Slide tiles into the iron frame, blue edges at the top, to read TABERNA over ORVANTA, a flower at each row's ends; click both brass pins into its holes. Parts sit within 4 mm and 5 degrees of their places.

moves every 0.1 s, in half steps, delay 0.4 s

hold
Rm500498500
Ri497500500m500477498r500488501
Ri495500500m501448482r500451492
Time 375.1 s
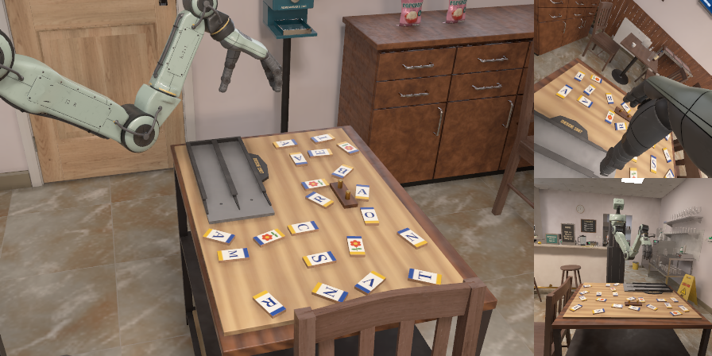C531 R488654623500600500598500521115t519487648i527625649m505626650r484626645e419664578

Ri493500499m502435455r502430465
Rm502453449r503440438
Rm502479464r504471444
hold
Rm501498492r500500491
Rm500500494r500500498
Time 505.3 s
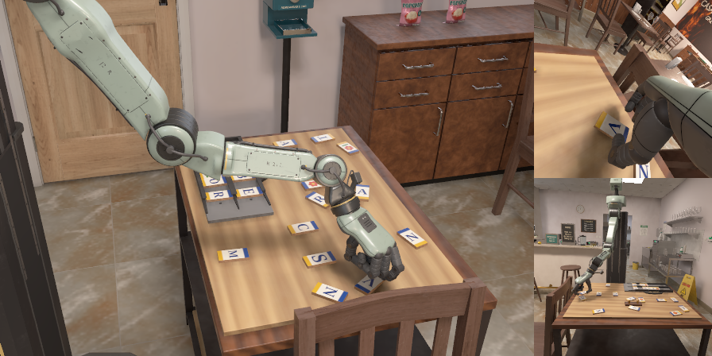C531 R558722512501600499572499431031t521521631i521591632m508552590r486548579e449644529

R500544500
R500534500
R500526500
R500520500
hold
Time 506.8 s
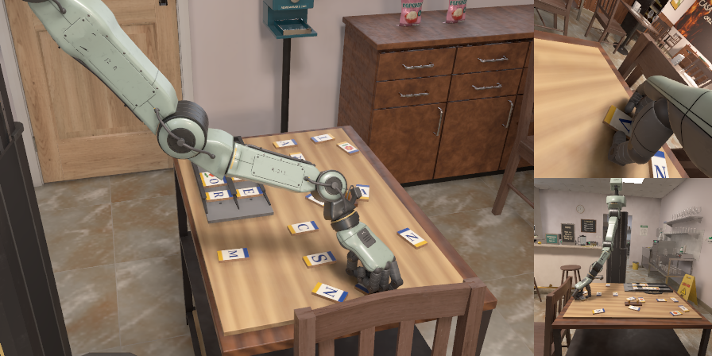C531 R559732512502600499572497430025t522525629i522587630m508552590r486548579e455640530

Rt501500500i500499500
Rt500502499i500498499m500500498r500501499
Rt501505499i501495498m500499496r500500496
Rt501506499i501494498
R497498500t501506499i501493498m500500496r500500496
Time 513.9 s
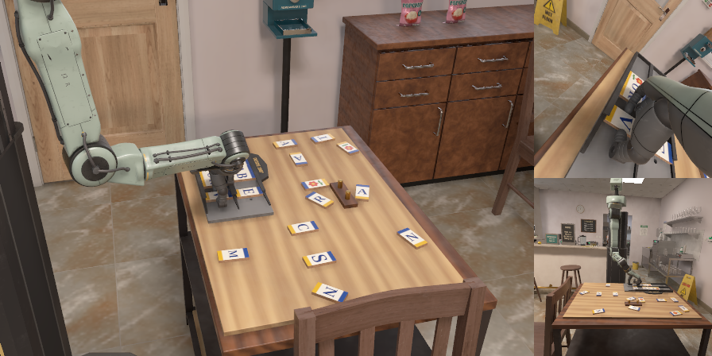C531 R467729600499600502478498598023t522527628i523585629m508554576r486551568e403659533

Rt500495503r500498505
Ri499504502r500499503
R500508497t500497502i499503502m500500501
R500500497m500500501r500500501
R500490497i500501501
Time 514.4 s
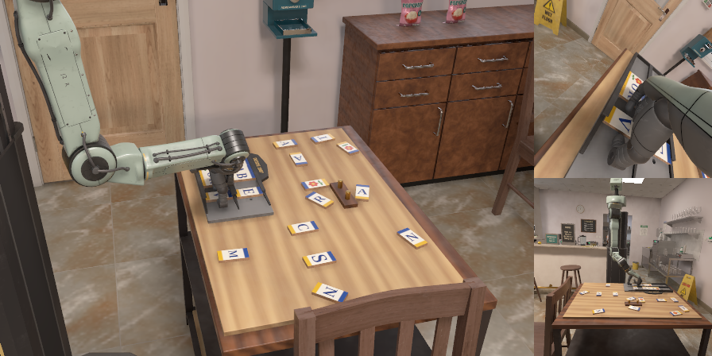C531 R467728600500600502478498598034t521520631i521593632m508553588r486549578e403659533

R503482500t500498501
R504474501500502500500t500502499i501497499
R527470500500512500500t500504498i501496498
R554468500500522500500
R590476498500534500500
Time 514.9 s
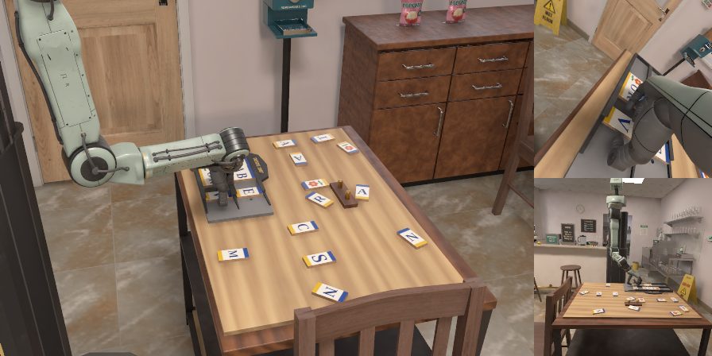C531 R467726600499600502478498598037t521517633i521595634m508553589r486548580e403659532

R617492498500546500500
R630498498500554500500
R633500497498554499500
R634500498498554499500
R634500498500554497500
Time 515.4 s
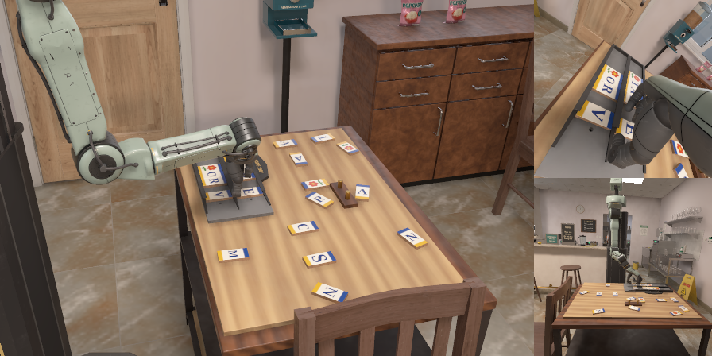C531 R486720600500600502504498600032t521521631i522591632m508553590r486548580e411658535

R630502498500554497500
R620506498500550497500
R594508499501538496500
R562508500498526496500
R530504499498514496500
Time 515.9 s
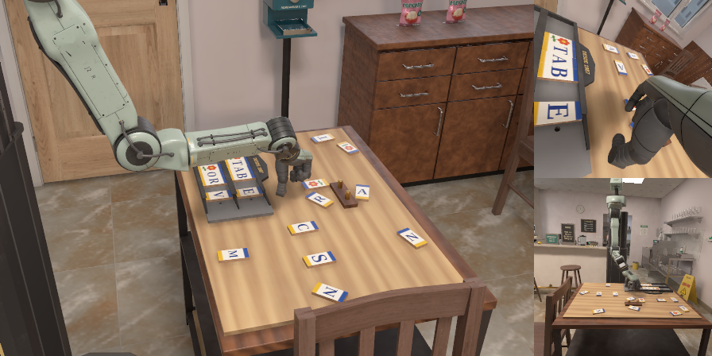C531 R523720599499600502553499585031t521521631i522591632m508553590r486548580e431652541

hold
hold
R499502502
R500502500500500500500
R500510500
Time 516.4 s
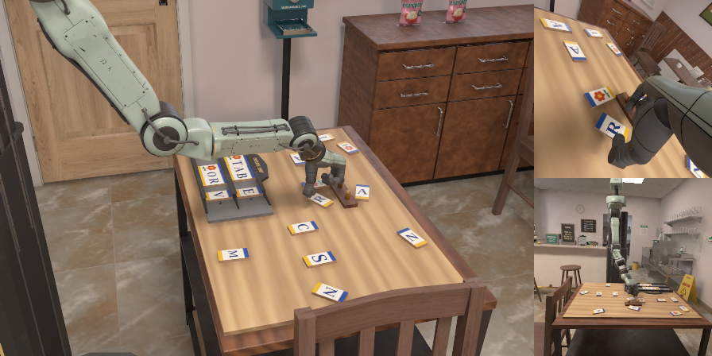C531 R538722599501600501570498571031t521521631i522591632m508553590r486548580e441647545

R500530500
R502542501
R502540501
R500534500
R500524500
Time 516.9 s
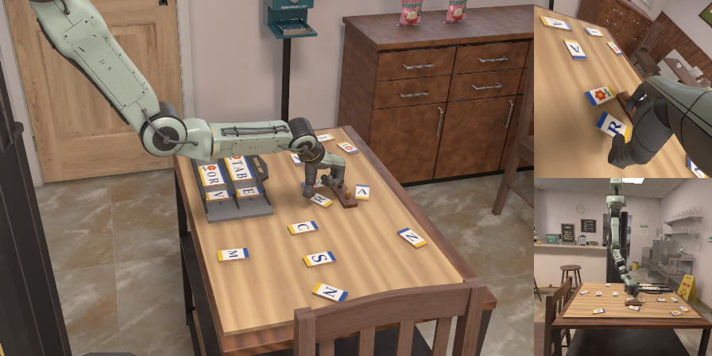C531 R538724599501600501570498571031t521521631i522591632m508553590r486548580e441647545

R498516499
hold
R498514499i499500501
R498514499
Rt500499502
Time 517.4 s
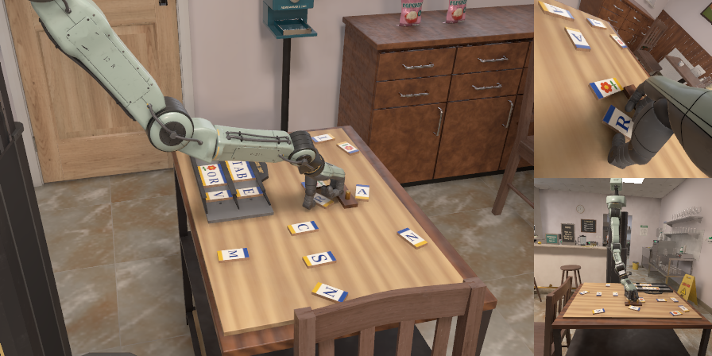C531 R539732599502600501570498571031t521522630i522591631m508553590r486548580e444645546

Rt501503499i501497499
Rt501505499i501495499
hold
Ri500495500
Rt500505500i500495500
hold
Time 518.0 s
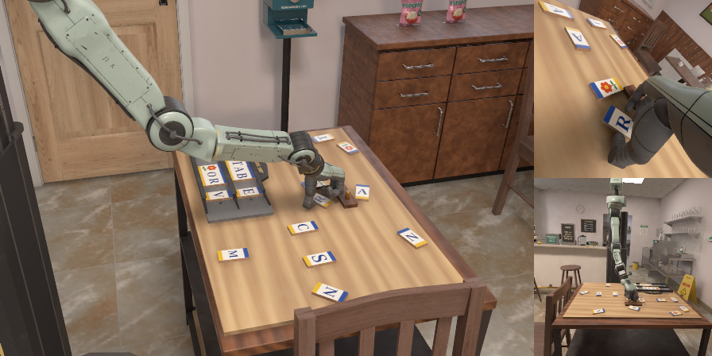C531 R539732599502600501570498571029t522523629i522589631m508553590r486548580e445645546

Ri500496501
Rt500503501i500496501
Rt501500500i500499500
Rt501502499i501497499m500500497r500500497
Rt501505498i501495498m500499496r500500496
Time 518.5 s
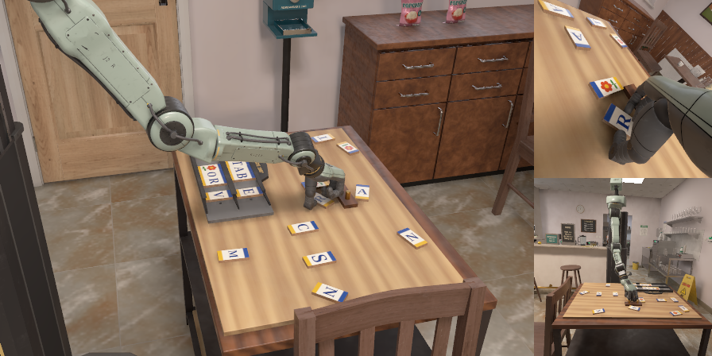C531 R539732599502600501570498571021t522528628i523583630m508553590r486548580e445645546

hold
R496504499t501506499i501493498m500500496r500500497
R496494499t500505499m500500496r500500497
R496484499t500505499m500500496r500500497
R500474500i501493498m500500496r500501497
R498468499500502500500m500500496r500501497
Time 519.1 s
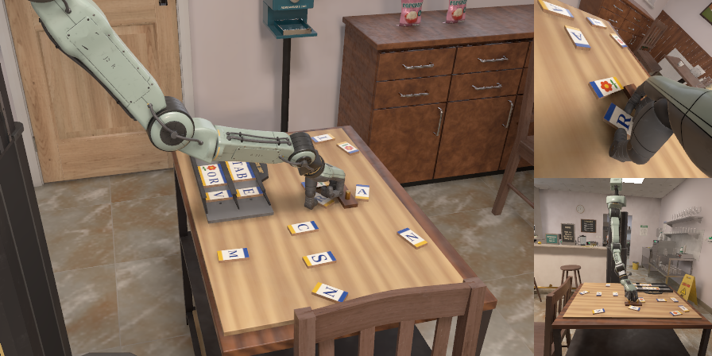C531 R539732599502600501570498571018t522530628i523582629m508552586r486548576e445645546

R496456499500508500500
R488456496500518500500m500501497r500501497
R477468491500532500500
R465484487500542500500
R462492487500546500500m500501498r500502498
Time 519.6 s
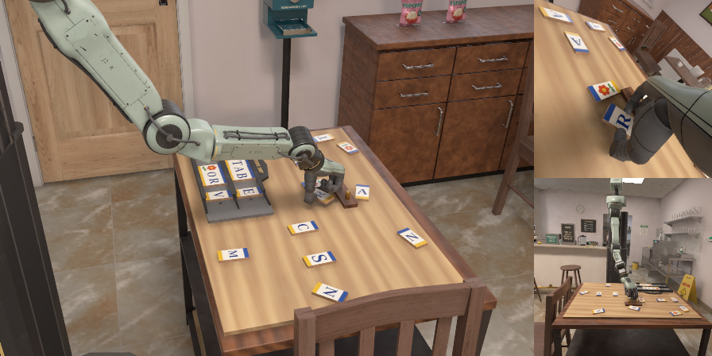C531 R538726599501600501571498570018t522530629i523582630m508552579r486549571e440648545

R465498487500548500500
R467502488500548500500
R464502489500548500500
R462500487499548502500
R461500489499552502500
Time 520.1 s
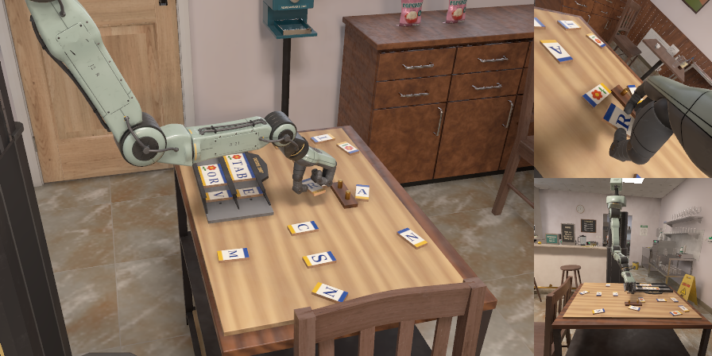C531 R530720596502600501591498541018t522530629i523582630m508554576r486551568e425654543

R459502488499554502500
R458502487497556500500
R456502486497558500500
R455502487499560502500
R453502486499560502500
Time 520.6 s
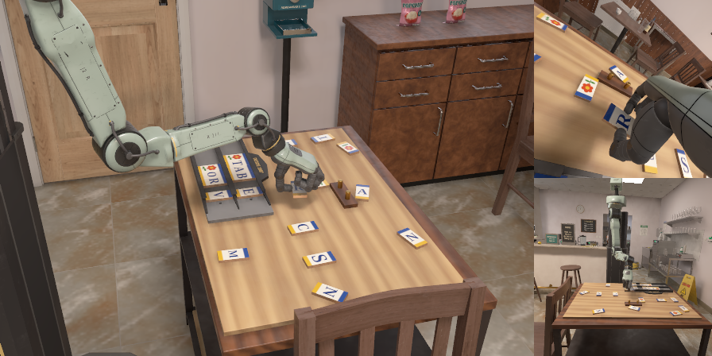C531 R520720592502600501600498494019t522530629i523582630m508554575r486552567e416656543

R455500487499560502500
R455502487499560502500
R455506487499560504500
R455508487499558504500
R458512487498556503500
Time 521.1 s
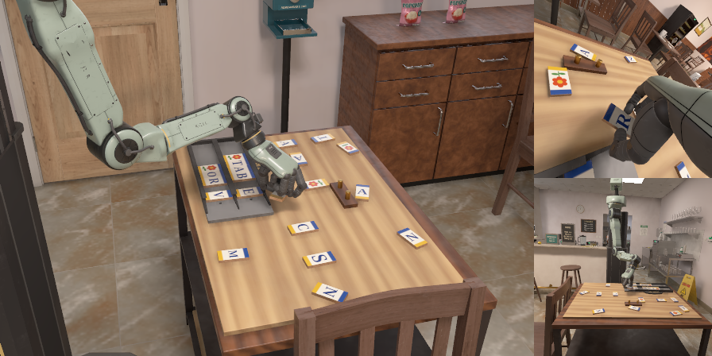C531 R508720588503600500581497441019t522530629i523582630m508554575r486552567e415656547

R461514489498552503500
R471514492499538504500
R481510496500524503500
R490506497500512503500
hold
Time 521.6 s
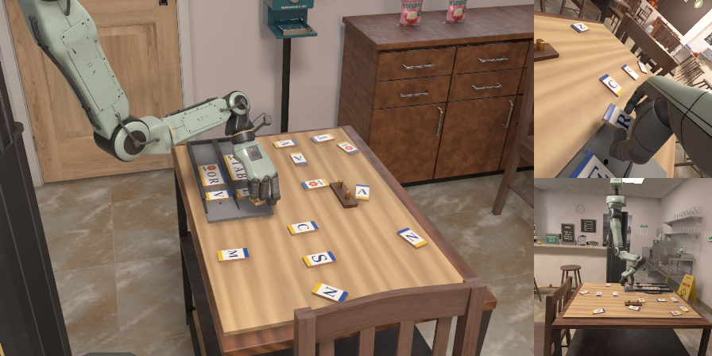C531 R496722584502600498537498407019t522530629i523582630m508554575r486552567e419654553

hold
hold
R499512502
R498524503
R498522503
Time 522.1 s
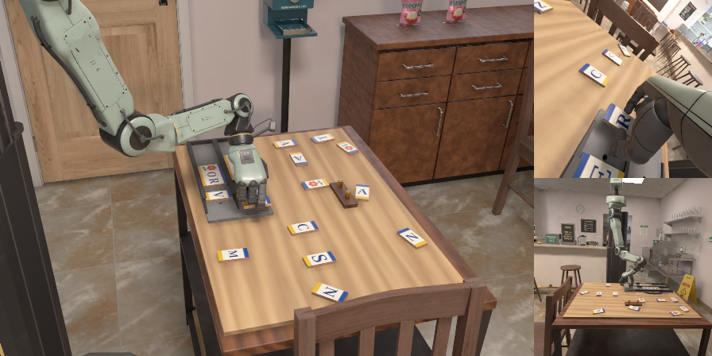C531 R492723583501600498522498402019t522530629i523582630m508554575r486552567e420653554

R498516506
R496510512
R495506521
R491506533
R489506546
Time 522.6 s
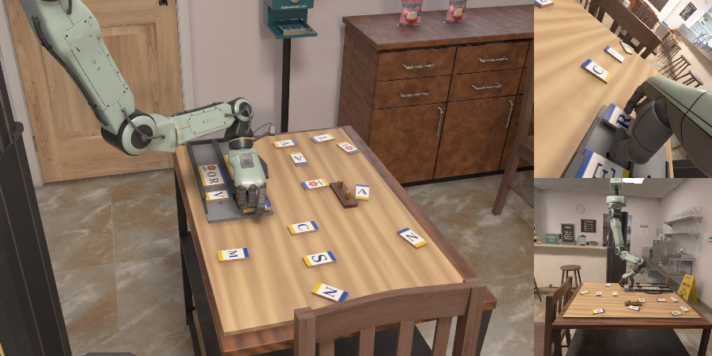C531 R492728584500600498522498403019t522530629i523582630m508554575r486552567e421652555

R489504553
R486504554
R487502552
R488502551
R492502531
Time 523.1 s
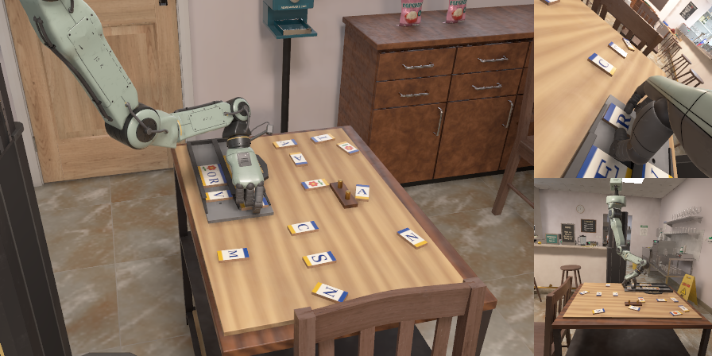C531 R490729593501600498522498403018t522531628i523582630m508554575r486552567e424649562

hold
hold
hold
R500500500
hold
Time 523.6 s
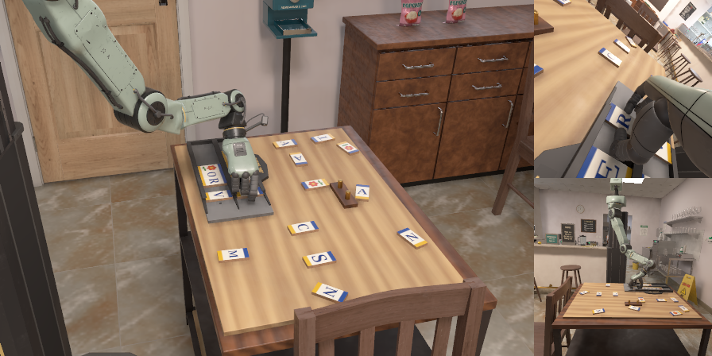C531 R487729604501600498522498403018t522531628i523582630m508554575r486552567e426646569

hold
hold
hold
hold
R500500500
hold
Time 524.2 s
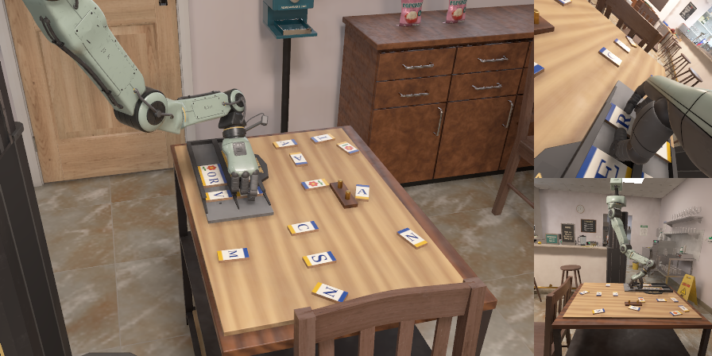C531 R487729604500600498522498403019t522530628i523582630m508554575r486552567e426646569

Rt500504499i501495499
Rt500501500i500498500
R501502498t500499500i500501500
hold
Rt500499500i500501500
Rt500498500i500501500
Rt500496500i499503500
Rt499491502i498508502m500499505r500498504
Rt499490503i498509503m500499507r500499506
Rt499491503m500500507r500499506
Rt499493502m500500507r500499507
Rm500500507r500499506
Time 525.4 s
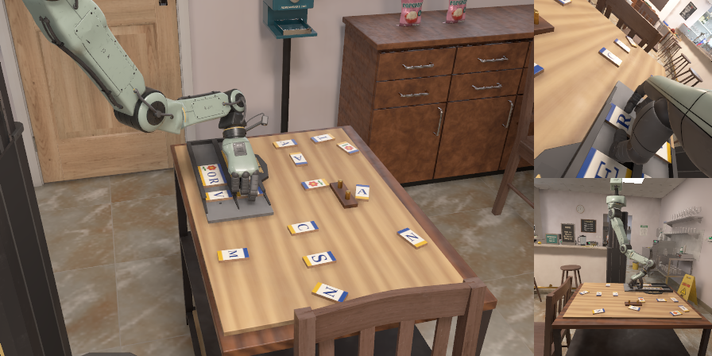C531 R487729604500600498522498403023t522527628i523585630m508554575r486552567e426646569

Rt500496502i499503502m500499506r500498505
Rt500497502r500499503
R498502499
R498496499t501498502
R498486499t501499501
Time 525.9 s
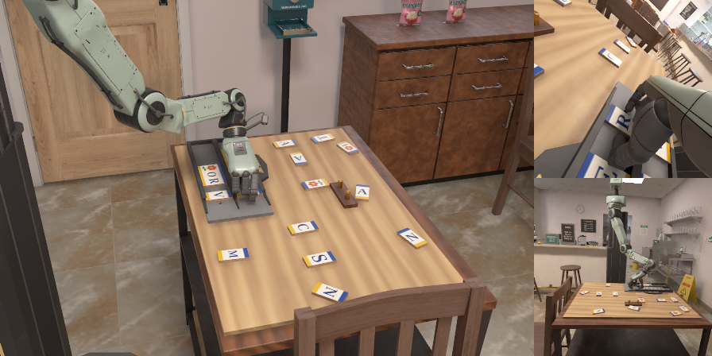C531 R487729604500600499522499403033t521520630i521591632m508553587r486550577e426646569

R501476498t501501500i500500499
R508470496500496500500t500503499i500498499
R527460487499486502500
R549450476499474502500t499502499
R579450463499462502500t500501499
